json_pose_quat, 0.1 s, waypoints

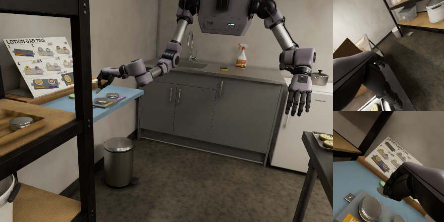R 564 -463 97, 11 -49 -86, 20 -84 51, 0, tips 16 40 124, 21 50 125, 5 49 123, -12 43 56, -28 40 51. L 473 425 138, 0 0 -100, -100 0 0, 96, tips 15 12 123, 26 -105 124, 5 -106 125, -16 -106 122, -40 -102 103. Base. Camera 1556 363 424, -86 -39 -33, -43 90 7
{"right": {"position": [0.564, -0.463, 0.097], "rotation": [0.261, 0.959, 0.111, 0.029], "gripper": 0.000, "thumb": [0.016, 0.040, 0.124], "index": [0.021, 0.050, 0.125], "middle": [0.005, 0.049, 0.123], "ring": [-0.012, 0.043, 0.056], "little": [-0.028, 0.040, 0.051]}, "left": {"position": [0.473, 0.425, 0.138], "rotation": [0.001, -0.707, 0.707, 0.000], "gripper": 0.096, "thumb": [0.015, 0.012, 0.123], "index": [0.026, -0.105, 0.124], "middle": [0.005, -0.106, 0.125], "ring": [-0.016, -0.106, 0.122], "little": [-0.040, -0.102, 0.103]}, "base": [0.000, 0.000, 0.000]}

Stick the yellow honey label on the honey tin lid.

{"right": {"position": [0.570, -0.458, 0.096], "rotation": [0.259, 0.959, 0.114, 0.030], "thumb": [0.019, 0.069, 0.110], "index": [0.020, 0.036, 0.117], "middle": [0.005, 0.038, 0.117], "little": [-0.028, 0.041, 0.051]}, "left": {"rotation": [0.000, -0.707, 0.707, 0.000]}, "base": [-0.001, 0.000, 0.000]}
